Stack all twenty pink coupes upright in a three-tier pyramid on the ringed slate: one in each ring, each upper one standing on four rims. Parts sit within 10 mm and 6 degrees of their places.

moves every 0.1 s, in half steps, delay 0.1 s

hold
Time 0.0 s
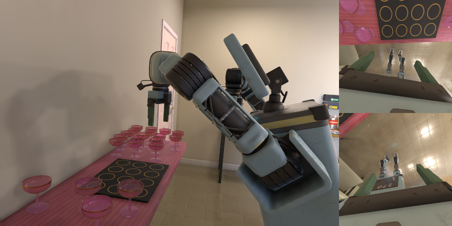C508 R574543509499600500547500589110e612505573 L492540474500600500546500589110e512494400

R501492497501500502500e458534509 L503492501e471532498
R500500500500500500500e500500500 L500500500e500500500
hold
hold
hold
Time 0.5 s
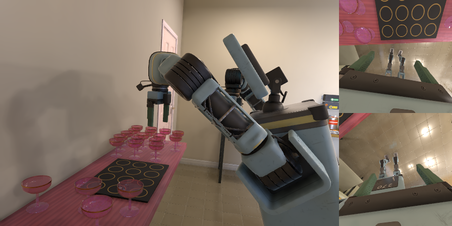C508 R574543509499600500547500589110e612505573 L492540474500600500546500589110e512494400

hold
L497502499
L502502487
L507502472
L512506445e487514441
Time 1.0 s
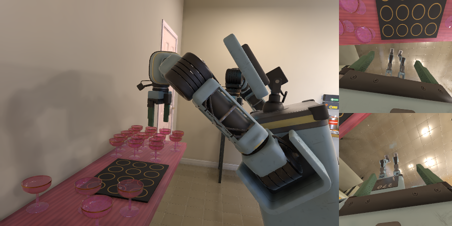C508 R574543509499600500547500589110e612505573 L492541471500600500546500589110e512494396

L516510420e486520416
L518512404e490526402
L522510396e494534396
L523512392e502538395
L523512394e504550399
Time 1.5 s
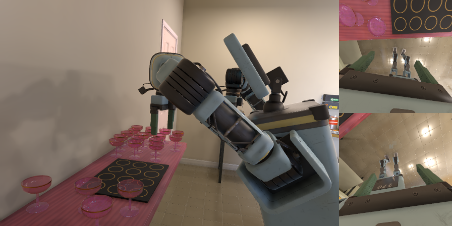C508 R574543509499600500547500589110e612505573 L497544445499600501546500589110e510503369

L523512394
L521512393
L520510401e519558417
L517510413e518558432
L512508438
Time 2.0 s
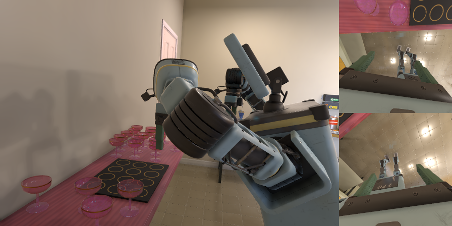C508 R574543509499600500547500589110e612505573 L503547417499600501546499589110e514518345

L507504461
L505500483
hold
L500500500
hold
B500500501
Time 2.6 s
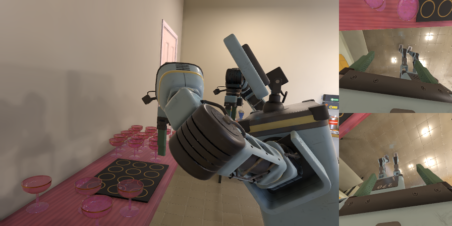C508 R574543509499600500547500589110e612505573 L504548412500600500546500589110e516522341

B504502507
B510506519
B518511534
B524515546
B529519556
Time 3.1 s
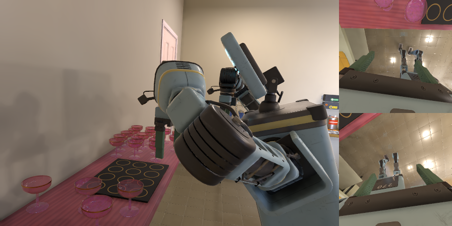C508 R560543505499600500538501593110e592505572 L500548401499600500538500593110e518521332

B533522565
B535523570
B536524571
B536524571
B534522568
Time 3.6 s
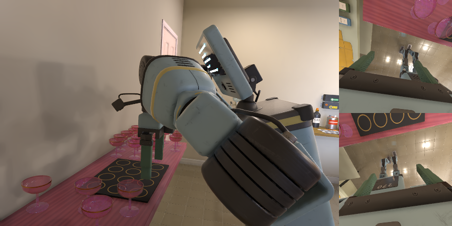C508 R523543484499600500512500599110e536505558 L492548369500600500512500599110e528522307

B531520562
B526517553
B521514542
B515509529
B508505515
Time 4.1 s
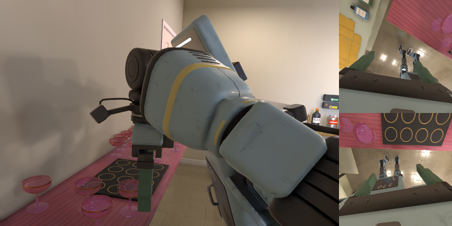C508 R501543464499600500494500600110e500505539 L492548345500600500494499600110e539522291

hold
hold
hold
hold
hold
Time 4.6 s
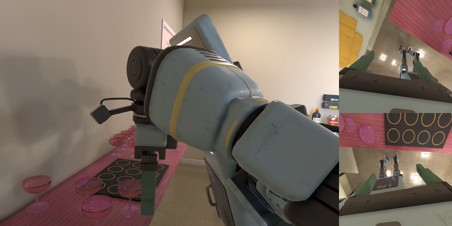C508 R501543464499600500493500600110e500505539 L493548345499600500493500600110e540521291

hold
hold
hold
hold
R501500496497502499500
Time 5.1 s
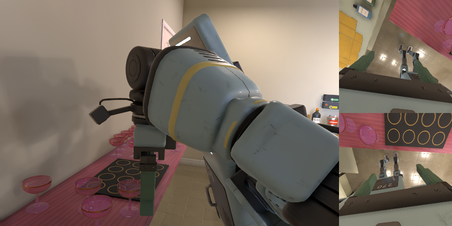C508 R501543464499600500493500600110e499505538 L492548345500600500493500600110e540521291

R501502491496504499500
R502502489493506498500
R504502482490506495500
R504502475485510495500
R504500471483512493500
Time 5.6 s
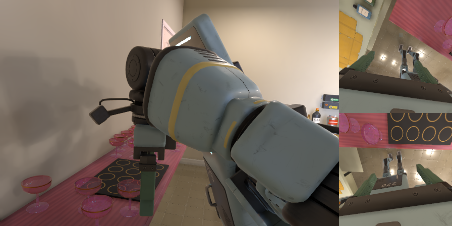C508 R501543460502600491499509600110e499507539 L492548345500600500493500600110e540521291

R507498466480514492500
R509496461476518492500
R510494456473520489500
R508492452471520485500
R508486450470522483500
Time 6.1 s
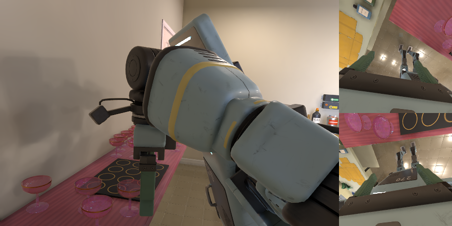C508 R503542448508594467518531593110e498510540 L492548345500600500493500600110e540521291

R509480448467524480500
R510474445466526476500
R511468447464528471500
R511460449462528465500
R515450454462528459500e504518518
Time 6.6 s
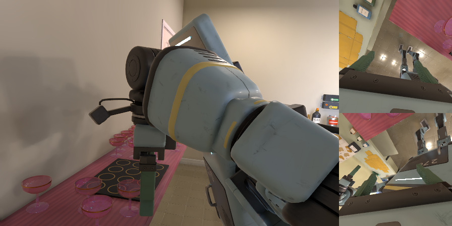C508 R506534434517574435550550571110e496514543 L492548345500600500493500600110e540521291

R517440460462528448500e506520521
R516430469462530435500e507526525
R510422481463530426500e515524529
R499418492463528420500e516530532
R485416501464528417500e517530530
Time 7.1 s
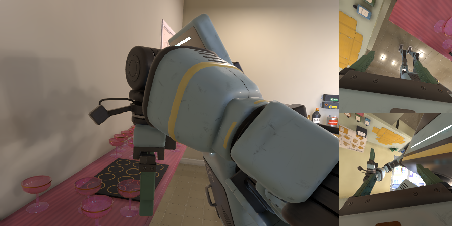C508 R509514426528530409590524535110e500520549 L492548345499600500493500600110e540522291

R469420507467528416500e518526527
R450426516469528413500e520526527
R432436524470530411500e523528528
R418448532472532410500e522528526
R408466540472532410500e525532527
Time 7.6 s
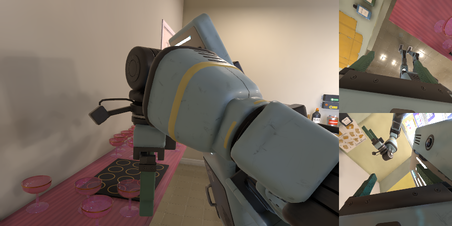C508 R494495432505484401586451512110e506527557 L492548345500600500493500600110e540522291

R400484547472532412500
R394506553476534411500
R394524555477534406500
R399544556476534404500e518520515
R403562550477532402500
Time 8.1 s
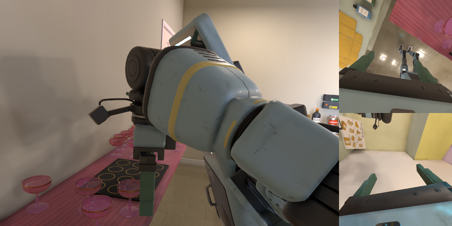C508 R466498447455478413521403514110e513534563 L492548345500600500493500600110e540521291

R411576541477532400500
R425580529476532404500
R441584519478532410500
R454582514480532416500e472484482
R467582514483534419500
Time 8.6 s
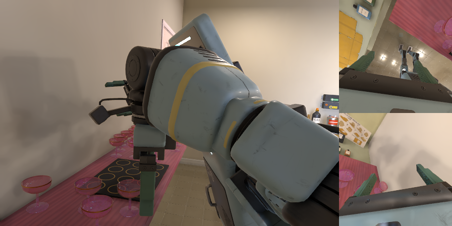C508 R446520454428515433446427542110e509534561 L492548345500600500493500600110e540521291

R480580516485536424500
R493578515488536432500
R500574517492536437500
R507568519496538442500
R515562518498536448500
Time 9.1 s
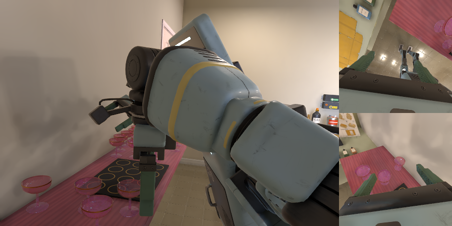C508 R444541459431556454433475570110e502530555 L492548345500600500493500600110e540521291

R519554518501534455500
R522548520502532459500
R522540520504530464500
R521532518506528470500
R521528516506524475500
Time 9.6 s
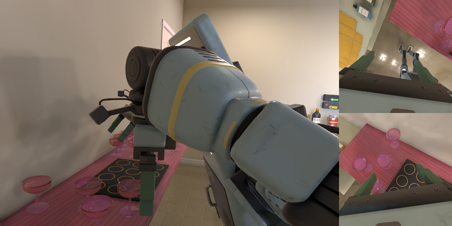C508 R450554464446580474452497588110e497528551 L492548345500600500493500600110e540521291

R520522514505520479500
R517516513504518482500
R514512510503514486500
R509510507503510490500
R506506504502506495500
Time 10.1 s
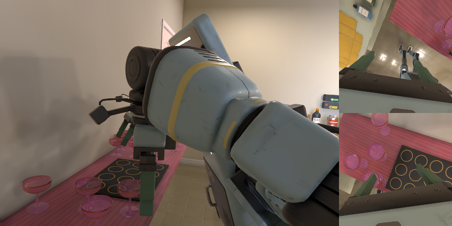C508 R454559467456588484466500594110e496527548 L492548345500600500493500600110e540521291

R503502503501502497500
hold
hold
hold
R489504493500500500491
R476510485
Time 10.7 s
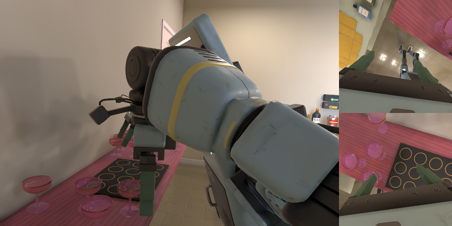C508 R455559467457589485467500594110e495527548 L492548345500600500493500600110e540521291

R454518474
R436524464
R420530456
R413534453
R412536451
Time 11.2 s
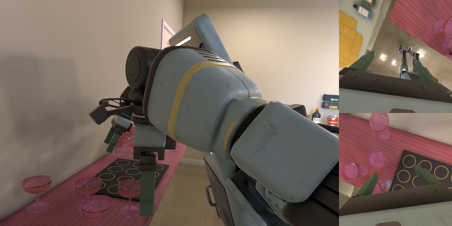C508 R438565458458589485467500594101e484530536 L492548345500600500493500600110e540521291

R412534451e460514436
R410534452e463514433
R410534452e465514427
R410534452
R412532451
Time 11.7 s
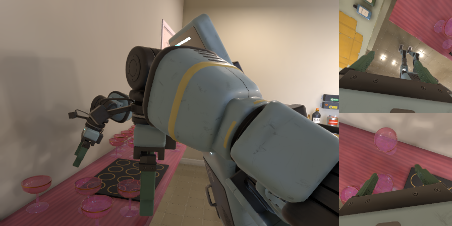C508 R413575445458589485467500594101e474534516 L492548345499600500493500600110e540521291

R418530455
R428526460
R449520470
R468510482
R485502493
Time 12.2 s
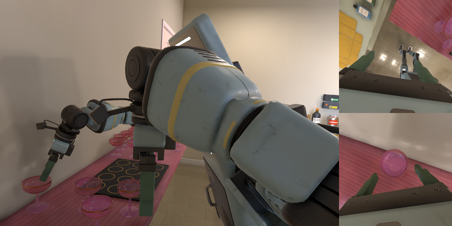C508 R394582435458589485467500594101e470540498 L492548344500600500493500600110e540521291

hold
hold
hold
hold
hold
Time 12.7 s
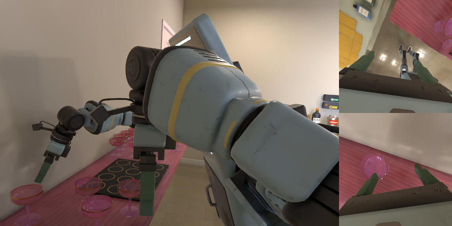C508 R393582435457589485467500594101e470540498 L492548345500600500493500600110e540521291

R500500500
R501500497
R500500489
R502500476
R504500458
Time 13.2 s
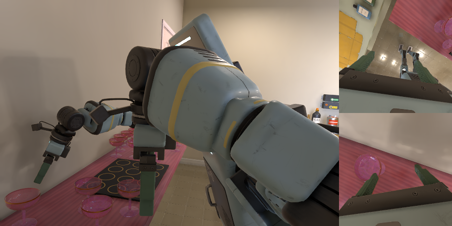C508 R393582433457589485467500594101e469540497 L492548345500600500493500600110e540521291

R506500445e501492451
R507498442
R507496449
R504500464
R501500480
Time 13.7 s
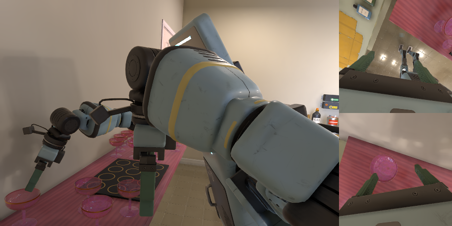C508 R395582419457589485467500594101e470539483 L492548345500600500493500600110e540521291

hold
R501500497
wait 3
B500499503
B499497516
B498493533
